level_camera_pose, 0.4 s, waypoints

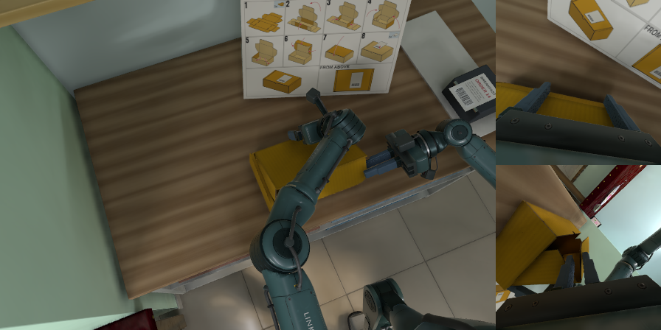R 283 845 289, -91 26 -34, 18 -49 -85, 17. L 166 896 419, -18 89 41, 93 2 37, 100. Base. Camera 1793, 0 94 33, 100 0 0
R571711322409526466518451415017 L542724355482589541593502537100 B500500500

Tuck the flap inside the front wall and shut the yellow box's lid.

R571711322412546513471470409024 L542724354483590540593501537100
